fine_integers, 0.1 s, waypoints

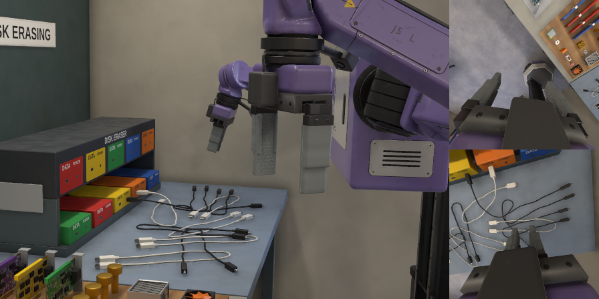R 411 -490 1031, 27 -4 -96, -17 -98 -1, 23. L 259 521 1160, 0 0 -100, 48 -88 0, 94. Base. Camera 298 1196 1292, 5 -99 -16, -100 -5 2
41052,-49008,103110,30824,-2721,4254,2279,25931,52078,116003,30411,7832,-1,9400,0,0,0

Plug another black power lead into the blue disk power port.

40620,-49779,102305,30491,-4323,4241,2279,26055,51997,115993,30461,7626,12,9400,-25,0,0
